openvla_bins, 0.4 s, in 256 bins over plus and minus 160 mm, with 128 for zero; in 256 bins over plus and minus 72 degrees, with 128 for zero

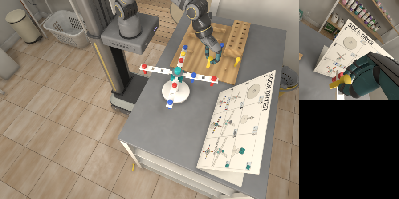R 263 -178 787, 7 48 87, 65 64 -41, 17, tips 13 24 104, 18 54 105, 3 54 105. Base. Camera 1717, -7 -49 -87

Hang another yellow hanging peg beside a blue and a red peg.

118 152 125 128 134 138 6 128 128 128 128 128 128 128 128 128 128 128 128
